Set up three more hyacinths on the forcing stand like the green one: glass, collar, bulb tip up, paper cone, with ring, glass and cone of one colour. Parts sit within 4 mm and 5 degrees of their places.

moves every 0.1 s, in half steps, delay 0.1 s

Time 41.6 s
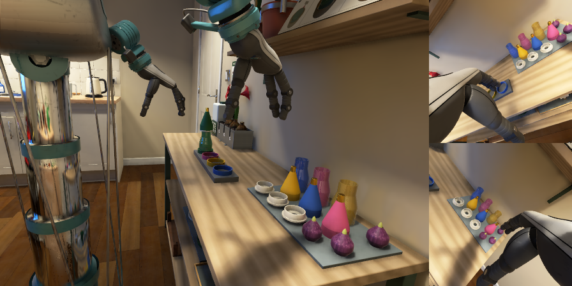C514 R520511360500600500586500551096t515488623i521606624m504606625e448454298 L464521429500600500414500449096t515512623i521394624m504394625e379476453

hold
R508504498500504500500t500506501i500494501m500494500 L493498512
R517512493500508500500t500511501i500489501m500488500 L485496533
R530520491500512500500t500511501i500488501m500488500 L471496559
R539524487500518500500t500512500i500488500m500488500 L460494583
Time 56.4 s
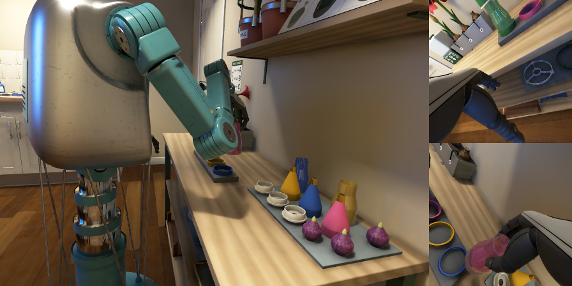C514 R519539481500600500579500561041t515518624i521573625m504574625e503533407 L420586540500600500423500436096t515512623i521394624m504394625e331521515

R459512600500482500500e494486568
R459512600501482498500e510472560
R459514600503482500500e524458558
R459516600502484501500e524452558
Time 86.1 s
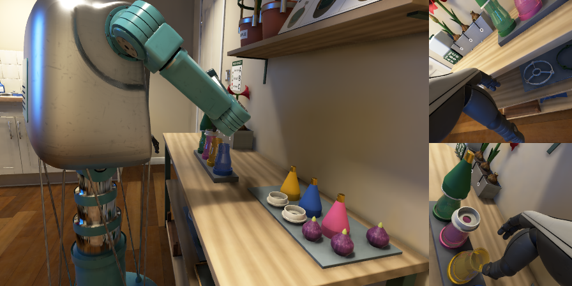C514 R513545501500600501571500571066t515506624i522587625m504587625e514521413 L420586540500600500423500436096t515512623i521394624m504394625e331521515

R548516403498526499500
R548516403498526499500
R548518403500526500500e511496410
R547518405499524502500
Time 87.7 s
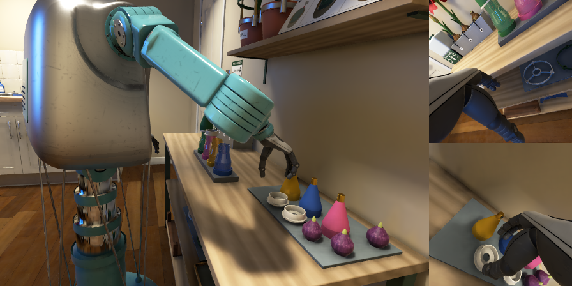C514 R555568426500600500600500508066t515506624i522587625m504587625e511509353 L420586540500600500423500436096t515512623i521394624m504394625e331521515

R504532495
R500514500
hold
hold
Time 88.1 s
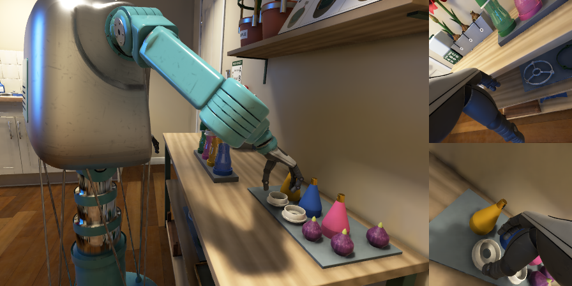C514 R556574425500600500600500507066t515506624i522587625m504587625e510511354 L420586540500600500423500436096t515512623i521394624m504394625e331521515

R500516500
R500530500t500504500i499497500m500497500
R498536499t500506500i499495500m500495500
R500530500t500506500i500495500e498508506
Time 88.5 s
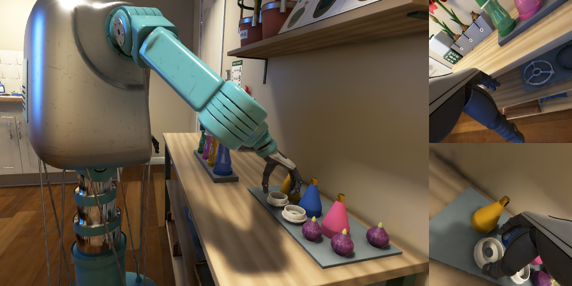C514 R556578425500600500600500507063t515508624i521586625m504586625e509513355 L420586540500600500423500436096t515512623i521394624m504394625e331521515

R500518500t500505500i500495500m500495500
Rt500504500i500495500m500495500
Rt500499500i500495500m500495500
R500500500t500501500i500499500m500501500
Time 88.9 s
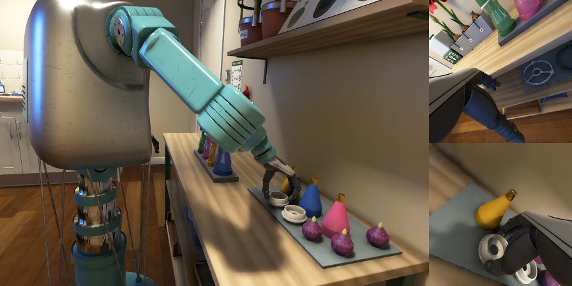C514 R556581425500600500600500507054t515512624i521581625m504580625e509514355 L420586540500600500423500436096t515512623i521394624m504394625e331521515

Rt500507500i500498500m501500500
Rt500513499i500495500m500499500
Rt501515498i500492499m500496499
Rt501512499
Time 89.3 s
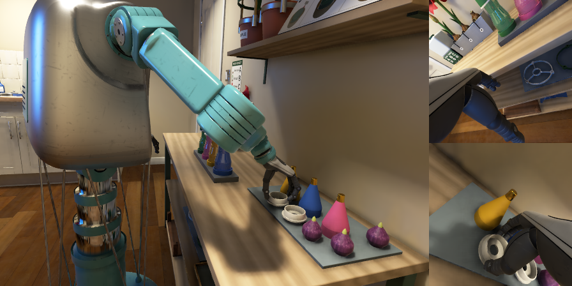C514 R556581425500600500600500507052t515514624i521581626m504581625e509514355 L420586540500600500423500436096t515512623i521394624m504394625e331521515

Rt501513499i499490499m500494499
R500488500
R499470502
R493446512500496500500
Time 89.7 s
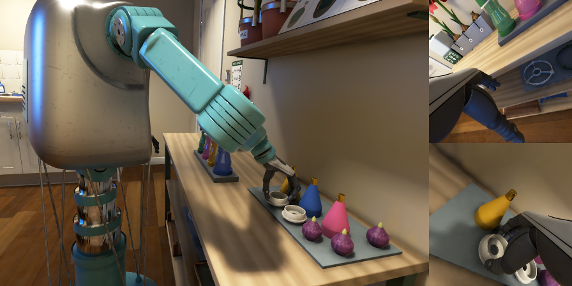C514 R556580425500600500600500507051t515513624i521580625m504580625e509512355 L420586540500600500423500436096t515512623i521394624m504394625e331521515

R481428528500492500500
R468422549500488500500
R460428563500484500500
R453438572500482500500
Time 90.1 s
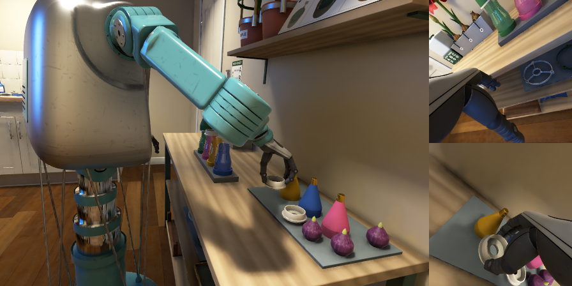C514 R551565432500600500599500513051t515513625i521580625m504580625e512511357 L420586540500600500423500436096t515512623i521394624m504394625e331521515

R449446577500480500500
R448452581500480500500
R447458583500478500500e517524573
R446460584500478500500
